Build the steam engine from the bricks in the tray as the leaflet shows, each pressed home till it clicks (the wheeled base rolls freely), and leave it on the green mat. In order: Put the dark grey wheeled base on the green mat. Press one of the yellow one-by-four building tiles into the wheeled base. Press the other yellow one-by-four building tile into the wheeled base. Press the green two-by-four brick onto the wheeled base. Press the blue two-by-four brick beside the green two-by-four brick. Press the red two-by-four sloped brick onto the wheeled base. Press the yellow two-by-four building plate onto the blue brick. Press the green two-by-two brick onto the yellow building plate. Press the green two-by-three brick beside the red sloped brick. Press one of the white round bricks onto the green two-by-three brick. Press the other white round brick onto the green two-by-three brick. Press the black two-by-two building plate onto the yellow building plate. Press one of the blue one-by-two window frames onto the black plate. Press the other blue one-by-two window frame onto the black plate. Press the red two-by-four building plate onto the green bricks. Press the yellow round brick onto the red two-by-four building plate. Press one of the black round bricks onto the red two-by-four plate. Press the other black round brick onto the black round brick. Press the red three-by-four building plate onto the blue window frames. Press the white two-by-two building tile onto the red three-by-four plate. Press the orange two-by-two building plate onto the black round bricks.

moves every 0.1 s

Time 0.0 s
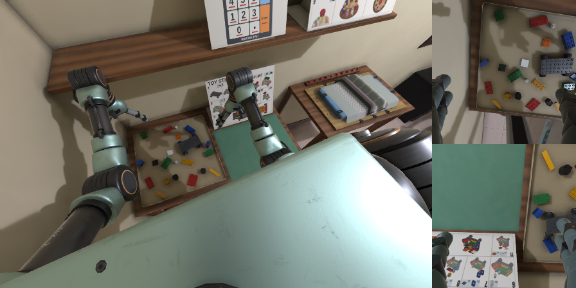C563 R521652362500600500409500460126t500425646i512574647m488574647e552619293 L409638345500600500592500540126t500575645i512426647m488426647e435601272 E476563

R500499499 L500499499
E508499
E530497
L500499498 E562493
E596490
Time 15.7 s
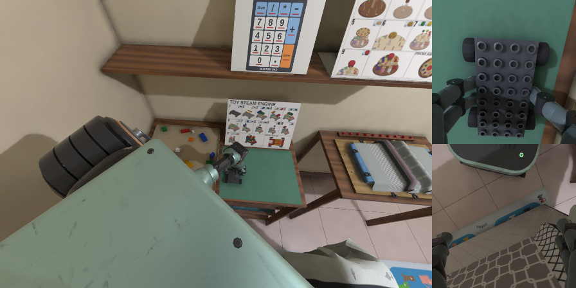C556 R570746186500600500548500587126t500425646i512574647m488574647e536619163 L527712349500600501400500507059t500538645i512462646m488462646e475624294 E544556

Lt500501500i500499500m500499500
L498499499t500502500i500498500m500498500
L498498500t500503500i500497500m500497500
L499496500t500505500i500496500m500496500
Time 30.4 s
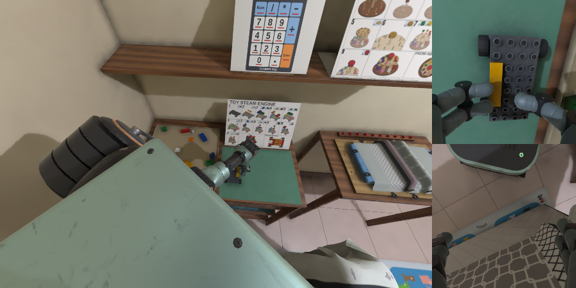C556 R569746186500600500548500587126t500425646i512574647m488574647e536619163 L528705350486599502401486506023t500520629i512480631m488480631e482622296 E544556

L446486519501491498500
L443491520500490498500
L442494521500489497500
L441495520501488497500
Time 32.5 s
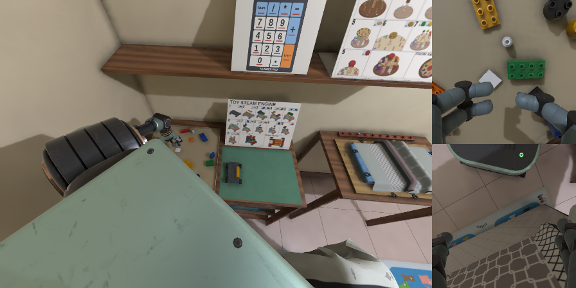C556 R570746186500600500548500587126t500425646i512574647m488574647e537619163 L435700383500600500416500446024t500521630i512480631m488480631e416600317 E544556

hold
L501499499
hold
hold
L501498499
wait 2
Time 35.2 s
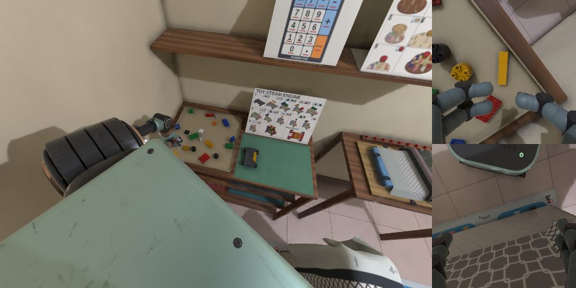C556 R570746186500600500548500587126t500425646i512574647m488574647e537619163 L436700383500600500416500446024t500521630i512480631m488480631e416600317 E544556

Lt500518514i500481513m500481513
Lt500536517i500462517m500462517
Lt500544511i500458511m500458511
Lt500534502i500466502m500466502
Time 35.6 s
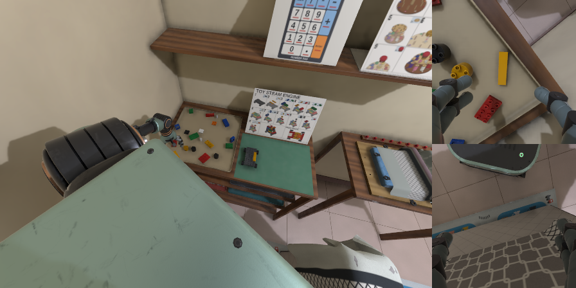C556 R570746186500600500548500587126t500425646i512574647m488574647e537619163 L436700383500600500416500446094t500556648i512445648m488445648e416600317 E544556

Lt500519498
Li500491498m500492498
hold
Lt500498500i500502500m500502500
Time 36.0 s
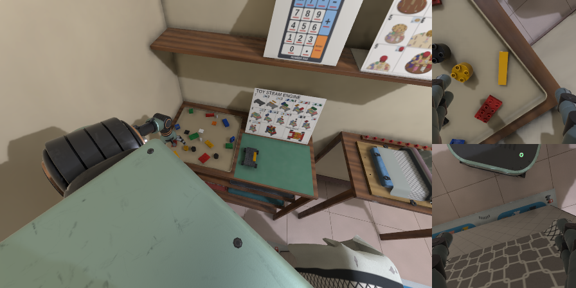C556 R570746186500600500548500587126t500425646i512574647m488574647e537619163 L436700383500600500416500446126t500575646i512426646m488427646e416600317 E544556

L509498497500501500500t500489500i500512500m500512500
L521498496500503500500t500488500i500512500m500513500
L538499493500507500500t500490500i500511500m500511500
L550499491500511500500t500493500i500511500m500511500
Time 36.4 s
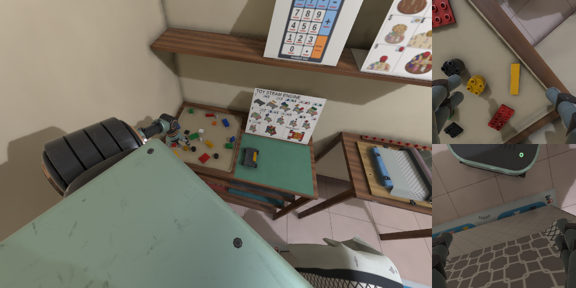C556 R570746186501600500548500587126t500425646i512574647m488574647e537619163 L447699381500600500412500452103t500561646i512441647m488441647e419603316 E544556

L558499489500514500500t500494500i500511500m500512500
L562499489500515500500t500495499i500511500m500512500
L560499489500514500500t500494499i500511500m500512500
L555499490500512501500t500493500i500511500m500512500
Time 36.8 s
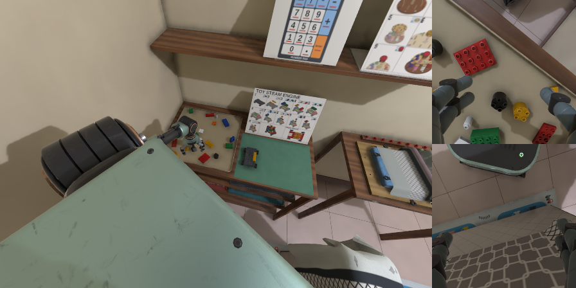C556 R570746186500600500548500587126t500425646i512574647m488574647e536619163 L470699377500600500405500470082t500554646i512455647m488456647e430612313 E544556

L545499492500509500500t500491500i500512500m500512500
L533499494500506500500t500491500i500512500m500512500
L518499496500503500500t500491500i500512500m500512500
Lt500491500i500512500m500512500
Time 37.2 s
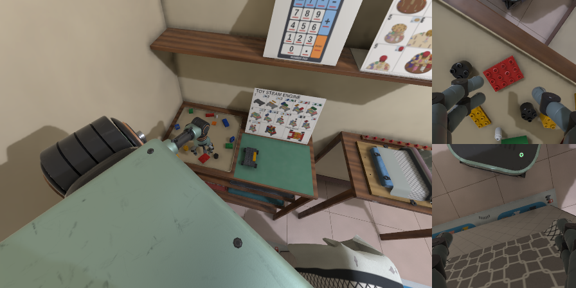C556 R569746186500600500548500587126t500425646i512574647m488574647e536619163 L482699375500600500403500477057t500543646i512469647m488471647e441617312 E544556

L500499499t500489500i500513500m500511500
Lt500488500i500506500m500505500
Lt500488500i500506500m500504500
Lt500488500
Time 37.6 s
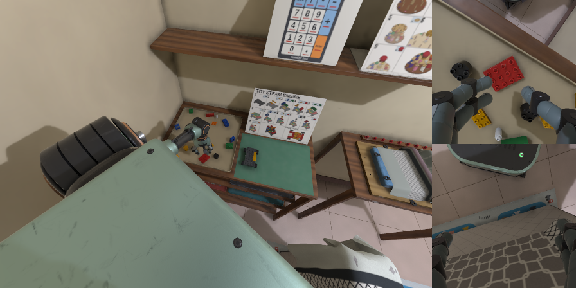C556 R570746186500600500548500587126t500425646i512574647m488574647e536619163 L482699375500600500403500477034t500529646i512478647m488479647e441617311 E544556

Lt500498499i500503499m500503499
L499500499t500495498i500506498m500506498
Lt500498500i500501500m500501500
Lt500494499i500503499m500502499
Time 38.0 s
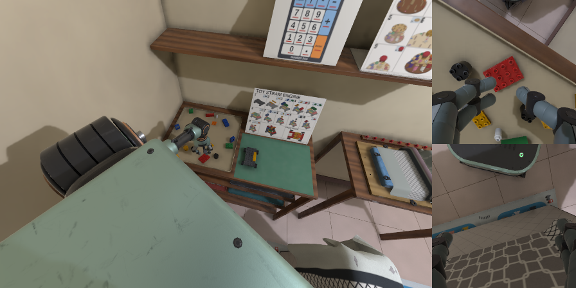C556 R570746186500600500548500587126t500425646i512574647m488574647e536619163 L482700375500600500403500477025t500524645i512482646m488482646e441617311 E544556

Lt500491498i500505499m500505499
Lt500500501i500498501m500498501
Lt500501501i500496501 B501500503
B505502513
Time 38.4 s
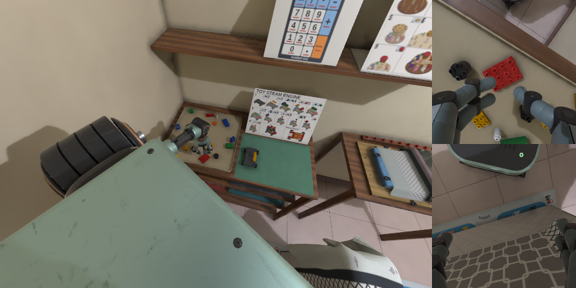C556 R570746186500600500548500587126t500425646i512574647m488574647e536619163 L482699375500600500403500477023t500521645i512481646m488481647e441617312 E544556

B511505530
B518508547
L500501503 B523510560
L500501503 B527511569
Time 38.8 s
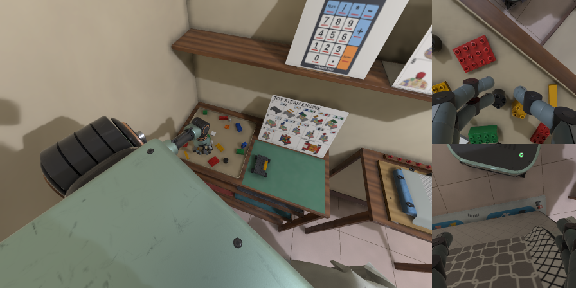C556 R570746187501600500548500587126t500425646i512574647m488574647e534619161 L482699376500600500403500477024t500521645i512480647m488481647e443617312 E544556

B527512571
B524511565
B520509555
B515506542
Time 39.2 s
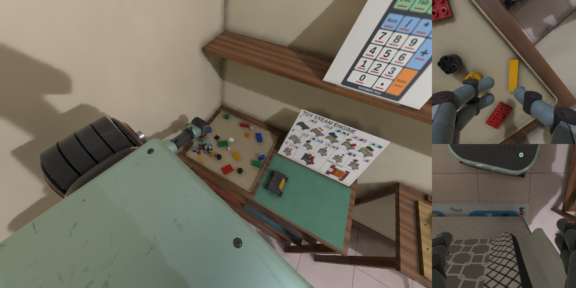C556 R569746185500600500548500587126t500425646i512574647m488574647e535619160 L482700374500600500403500477024t500521645i512480647m488481647e441617310 E544556

B509503524
hold
hold
hold
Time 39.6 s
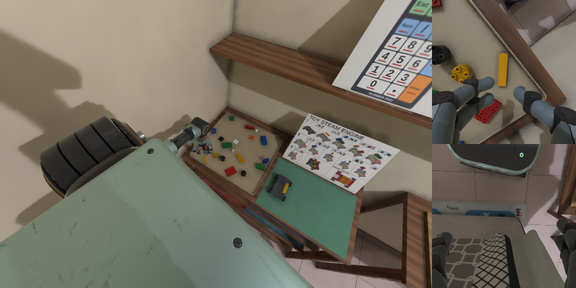C556 R569746186500600500548500587126t500425646i512574647m488574647e536619163 L482699375500600500403500477024t500521645i512480647m488481647e440617311 E544556

hold
hold
hold
L501509501
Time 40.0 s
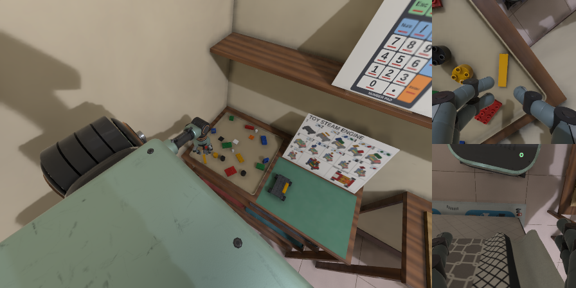C556 R570746186500600500548500587126t500425646i512574647m488574647e536619163 L482700375500600500403500477024t500521645i512480647m488481647e441617311 E544556

L501518500
L501527500
L501530500
L501527499
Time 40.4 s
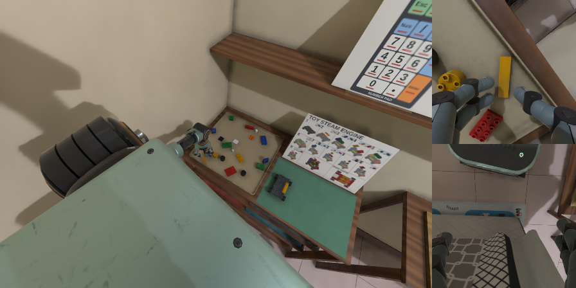C556 R570746186500600500548500587126t500425646i512574647m488574647e536619163 L483711376500600500403500477024t500521645i512480647m488481647e448618313 E544556

L500519499
L500509500
hold
hold
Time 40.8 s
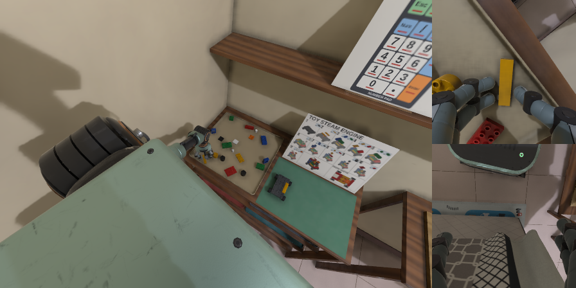C556 R570746186500600500548500587126t500425646i512574647m488574647e536619163 L483715376500600500403500477023t500521645i512481646m488481646e451618314 E544556

hold
Lt500497500i500503500m500503500
Lt500496500i500504500m500504500
Lm500504500
Lt500496500i500504500m500505500
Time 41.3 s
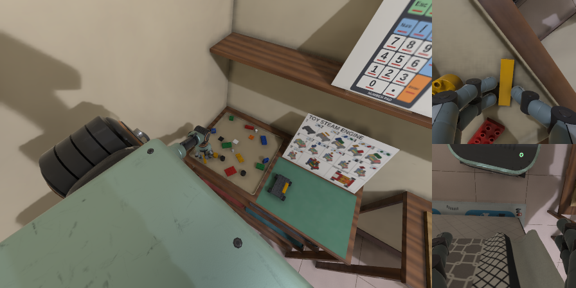C556 R570746186500600500548500587126t500425646i512574647m488574647e536619163 L483715376500600500403500477017t500517645i512484646m488484646e451618313 E544556

Lt500496500i500504500
Lt500496500i500504500m500505500
Lt500496500i500504500m500505500
Lt500499499i500501499m500502499
L497501499499501500500t500497499i500502499m500503499
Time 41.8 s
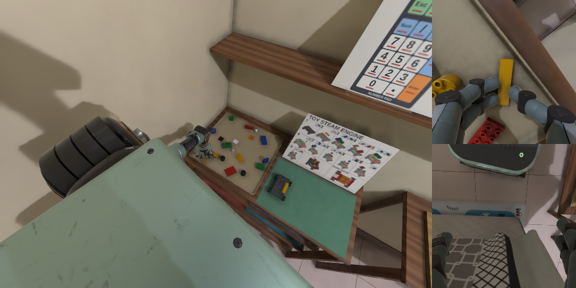C556 R570746186500600500548500587126t500425646i512574647m488574647e536619163 L483715376500600500403500478011t500514645i512487646m488486647e451618314 E544556

L495501503499506500500
L493500508500511500500t500496499i500503499m500504499
L492500512500516501500
L493501513500519501500i500504499
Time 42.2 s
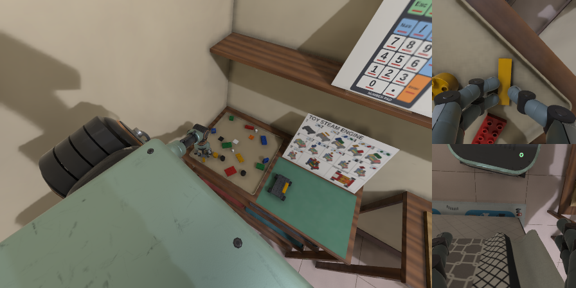C556 R570746186500600500548500587126t500425646i512574647m488574647e536619163 L481715379500600500400500491010t500513645i512487646m488487646e452617316 E544556

L493501513500518500500
L493500511500515500500
L495500507500509500500
hold
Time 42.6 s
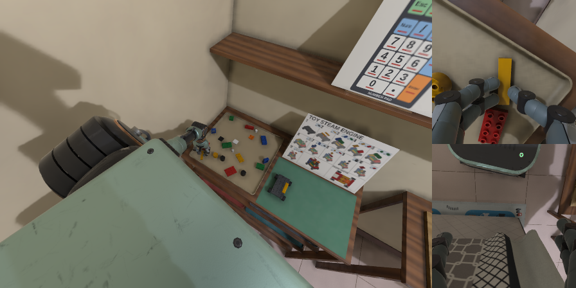C556 R570746186500600500548500587126t500425646i512574647m488574647e536619163 L479715383500600500401500512010t500513645i512487646m488487646e454615320 E544556

hold
hold
L500499500
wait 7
Lt500498499i500502499m500501499
Lt500499500i500501500m500501500
L499501499t500501500i500499500m500499500
Lt500502500i500498500m500498500
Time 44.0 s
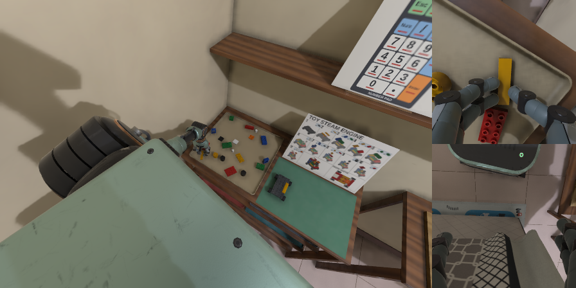C556 R570746186500600500548500587126t500425646i512574647m488574647e536619163 L479715383500600500401500512011t500514645i512486647m488486647e454615320 E544556

Lt500504500i500497500m500496500
Lt500505500i500495500m500495500
Lt500506500i500494500m500494500
Lt500506500i500494500m500494500
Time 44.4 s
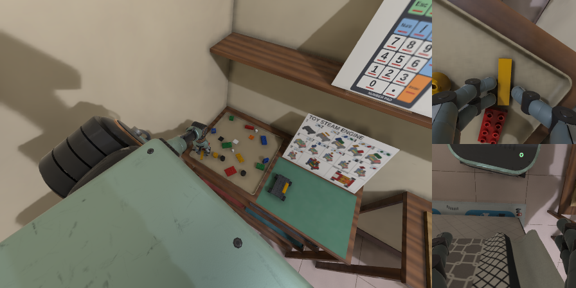C556 R570746186500600500548500587126t500425646i512574647m488574647e536619163 L479715383500600500401500512020t500519645i512482646m488482646e454615320 E544556

Lt500506501i500495501m500495501
Li500496501m500496501
hold
L500499500t500497500i500502500m500502500
L500497500t500496499i500503499
L500487500t500496499m500503499
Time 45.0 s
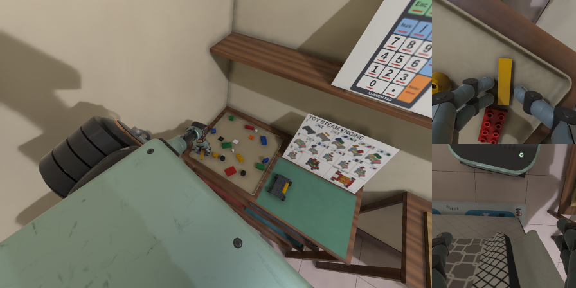C556 R570746186500600500548500587126t500425646i512574647m488574647e536619163 L479714383500600500401500512023t500520645i512480646m488480646e454615320 E544556

L499476499t500501500i500500501m500500501
L499470499t500502501i500499501m500499501
L499471499
L500481499
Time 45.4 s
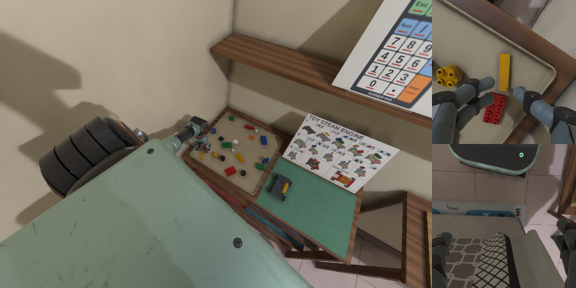C556 R570746186500600500548500587126t500425646i512574647m488574647e536619163 L479704383500600500401500512024t500521645i512481647m488480647e446615317 E544556

hold
L500499499
hold
Lt500501500i500499500m500499500
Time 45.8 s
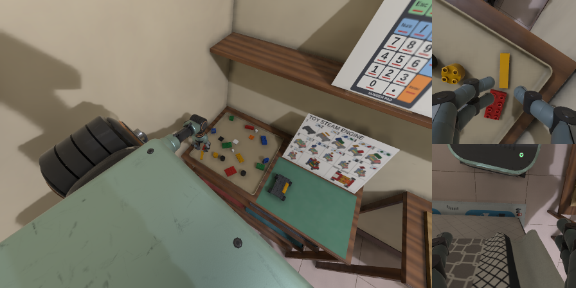C556 R570746186500600500548500587126t500425646i512574647m488574647e536619163 L479702383500600500401500512024t500521646i512481647m488480647e445615317 E544556

Lt500509503i500490503m500491503
Lt500525505i500479504m500477504
Lt500541503i500461503m500457502
Lt500540498i500462500m500464499
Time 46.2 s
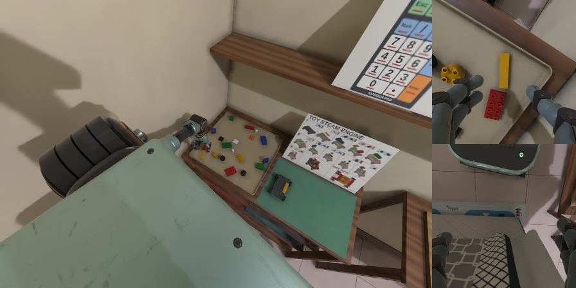C556 R570746186500600500548500587126t500425646i512574647m488574647e536619163 L479702383500600500401500512071t500545651i512459651m488457652e445615317 E544556

Lt500527496i500472497m500476497
Li500482495m500484495
hold
Lt500504498m500493498
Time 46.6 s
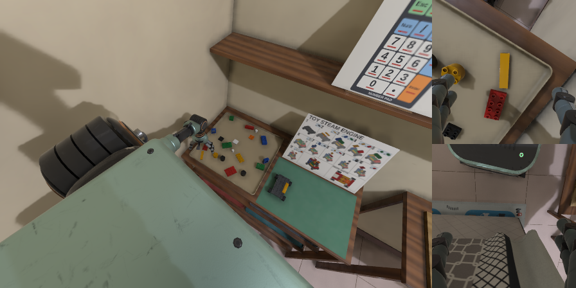C556 R570746186500600500548500587126t500425646i512574647m488574647e536619163 L479702383500600500401500512126t500572647i512429648m488429647e445615317 E544556

L500498499t500498498i500503499m500503499
L502494500t500490499i500511500m500512500
L505491500t500488500i500511500
L509492501t500490500i500511500m500511500
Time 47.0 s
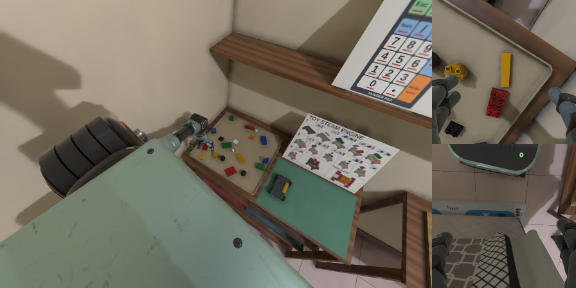C556 R570746186500600500548500587126t500425646i512574647m488574647e536619163 L480701383500600500401500512109t500564646i512437647m488438647e445615317 E544556

L511495500t500494499i500510499m500511499
L508498500t500495500i500511500m500511500
Lt500495500i500511500m500512500
Lt500493500i500512497m500512495
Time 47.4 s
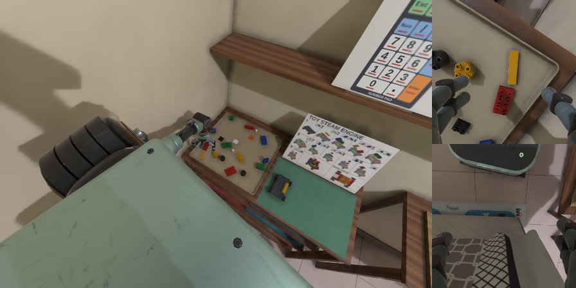C556 R570746186500600500548500587126t500425646i512574647m488574647e536619163 L483700383500600500401500512092t500557646i512448647m488449647e447615318 E544556

Lt500492499i500511492m500512491
Lt500492499i500513486m500513485
Lt500491497i500512487m500511489
Lt500491493i500511492m500511493
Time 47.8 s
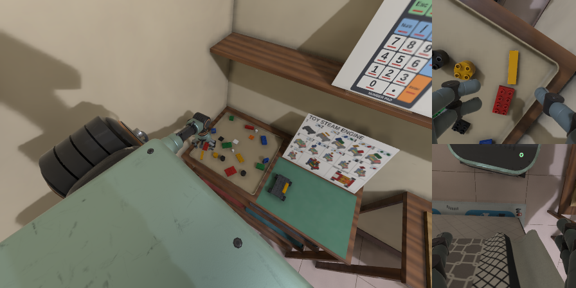C556 R570746186500600500548500587126t500425646i512574647m488574647e536619163 L483700383500600500401500512061t500546645i512467634m488468633e447615318 E544556

Lt500491490i500510497m500510498
Lt500488487i500506499m500506499
Lt500489491i500505500m500505500
L498500499t500492495i500504500
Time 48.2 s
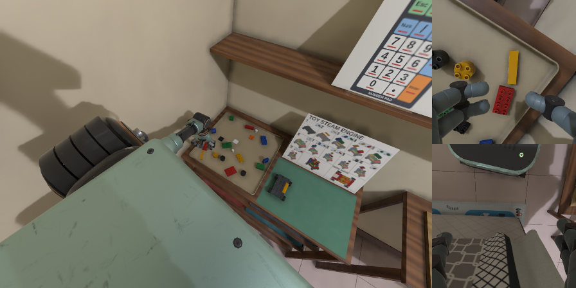C556 R570746186500600500548500587126t500425646i512574647m488574647e536619163 L483700383500600500401500512038t500531631i512476631m488477631e447615318 E544556

L496504498t500494499
L494507497t500495500
L494508497t500495500
L494508497500499500500t500495499i500502499m500502499
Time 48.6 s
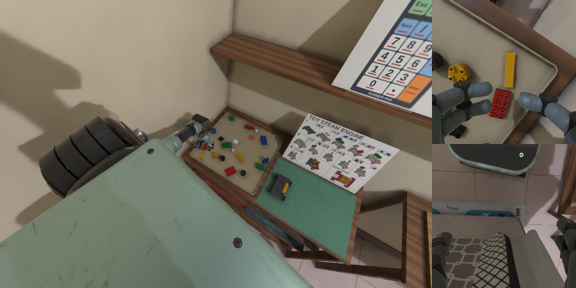C556 R570746186500600500548500587126t500425646i512574647m488574647e536619163 L481702383500600500401500512029t500524630i512479631m488479631e447615317 E544556

L495509498t500498500i500500499m500501500
L496509498t500499500i500499500m500499500
L497509499m500499500
L498509499i500500501
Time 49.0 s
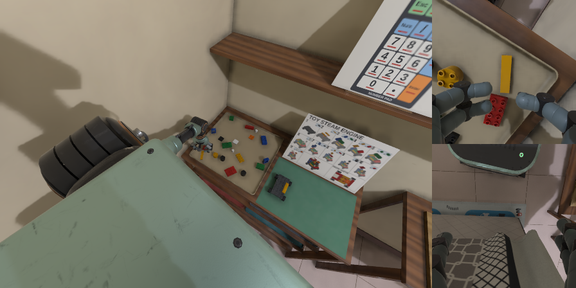C556 R570746186500600500548500587126t500425646i512574647m488574647e536619163 L479706382500600500401500511026t500522630i512479630m488479631e448615317 E544556

L499510498
L500510498
L500510499
L500509500
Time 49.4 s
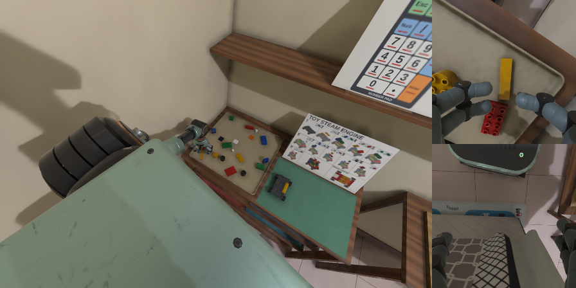C556 R570746186500600500548500587126t500425646i512574647m488574647e536619163 L479711382500600500401500511026t500522630i512479631m488479630e451615318 E544556

L499510499
L499510499
L500510500
L500510500
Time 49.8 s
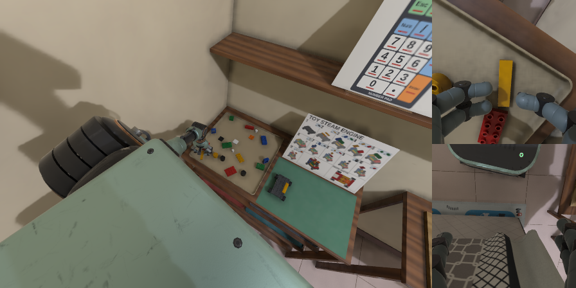C556 R570746186500600500548500587126t500425646i512574647m488574647e536619163 L479715382500600500401500511026t500522630i512479631m488479630e454615320 E544556

L500510499
L499507499
hold
L500500499
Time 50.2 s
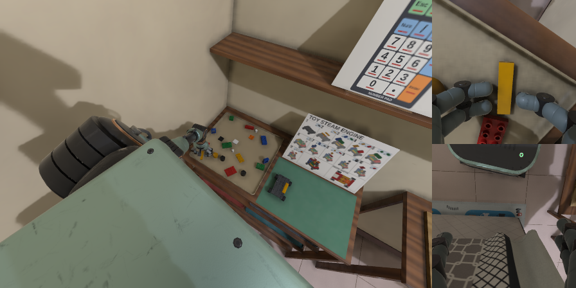C556 R570746186500600500548500587126t500425646i512574647m488574647e536619163 L479719382500600500401500511026t500522630i512479631m488479630e457614321 E544556

hold
L500499499500499500500
hold
hold
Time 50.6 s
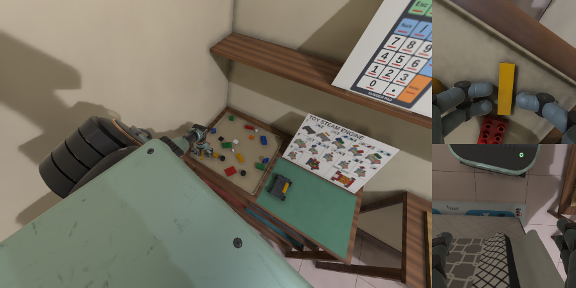C556 R570746186500600500548500587126t500425646i512574647m488574647e536619163 L479719382500600500401500510026t500522630i512479631m488479630e458614321 E544556

hold
L499500499
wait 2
L500500499
L500501499i500499500
hold
Li500499500
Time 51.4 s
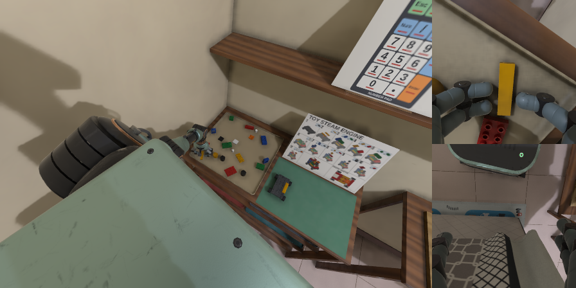C556 R570746186500600500548500587126t500425646i512574647m488574647e536619163 L479719383500600500401500510026t500522629i512479630m488479630e458614322 E544556

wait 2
Lt500495500i500504500m500504500
hold
Li500505500m500504500
Lt500497500i500504500m500504500
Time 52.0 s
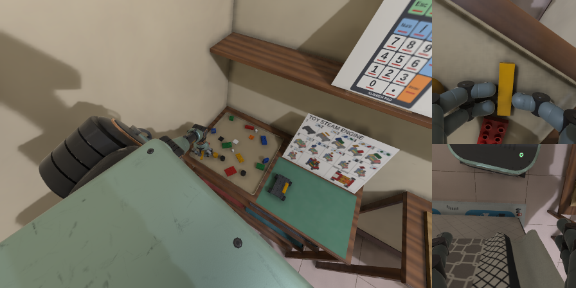C556 R570746186500600500548500587126t500425646i512574647m488574647e536619163 L479719383500600500401500510017t500517629i512484630m488483630e458614322 E544556

Li500504501m500504501
Lt500498501i500504501m500504501
Lt500497500i500505500m500504500
Lt500502500i500502500m500505500
Lt500499499i500501499m500501499
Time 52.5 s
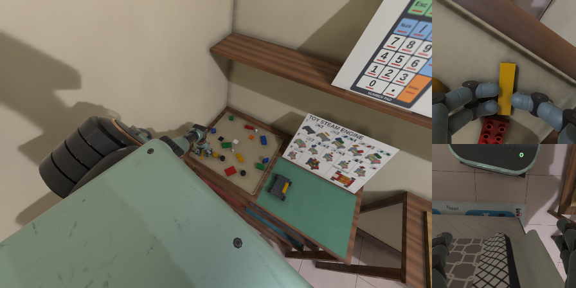C556 R570746186500600500548500587126t500425646i512574647m488574647e536619163 L479719383500600500401500510013t500517630i512487631m488487631e458614322 E544556

Lt500496497i500503498m500503498
Lt500492496i500505497m500504497
hold
L499499499t500493497i500506498m500505498
L499496499
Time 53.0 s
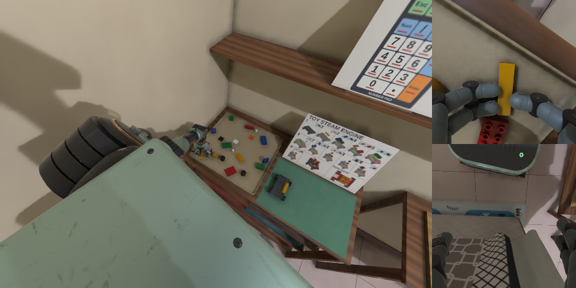C556 R570746186500600500548500587126t500425646i512574647m488574647e536619163 L479719382500600500401500510010t500515629i512488630m488487630e458614322 E544556

L499489499500498500500
L500480499500494500500t500493496i500507497m500506498
L503473497501483500500
L508471492501468500500
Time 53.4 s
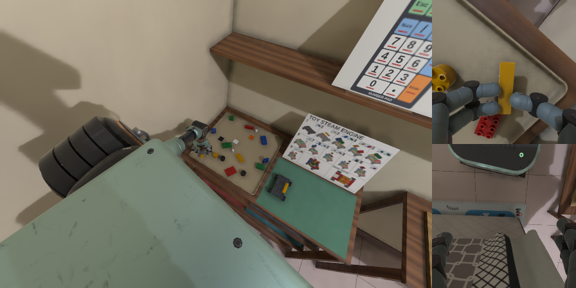C556 R570746186500600500548500587126t500425646i512574647m488574647e536619163 L480711382500600500400500494010t500515629i512488630m488488630e452616318 E544556

L513474487500456500500
L517480485500450500500
L519486483500448500500
L520492482500447500500
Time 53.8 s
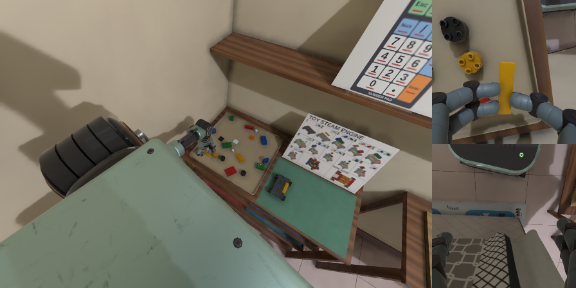C556 R570746186500600500548500587126t500425646i512574647m488574647e536619163 L486704377499600500421500438010t500515629i512488630m488488630e448618313 E544556

L520495482500445499500
L519498483500445499500
L519499483500445500500
L519499483500445500500
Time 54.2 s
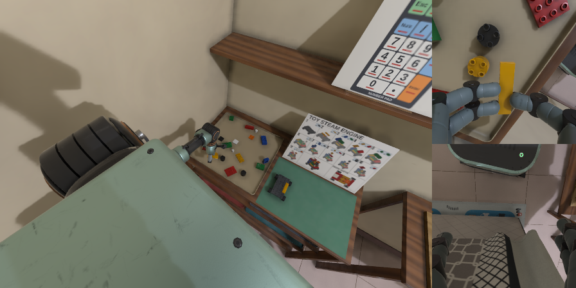C556 R570746186500600500548500587126t500425646i512574647m488574647e536619163 L495703369500600500496500400010t500515629i512488630m488488630e450620308 E544556

L519499483500446500500
L519499482500445500500
L519499482500446500500
L520499482500445500500
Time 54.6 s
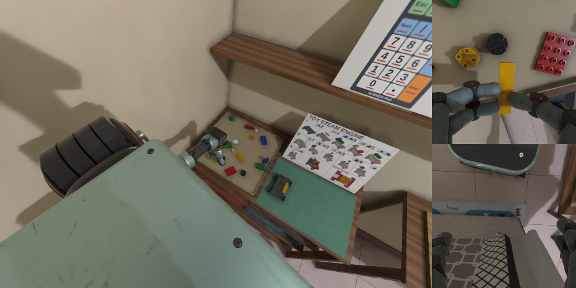C556 R570746186500600500548500587126t500425646i512574647m488574647e536619163 L502703363500600500559500420010t500515629i512488630m488488630e455623303 E544556

L521500480500445500500
L522499480500449500500
L523499480500454500500
L520499482500463500500
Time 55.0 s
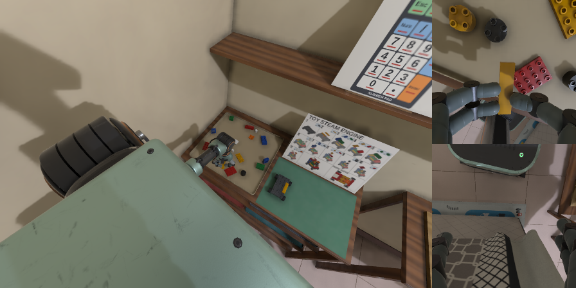C556 R570746186500600500548500587126t500425646i512574647m488574647e536619163 L512703354500600500599500486010t500515629i512488630m488488630e461625297 E544556

L515499486500475500500
L507500492500488500500
hold
hold
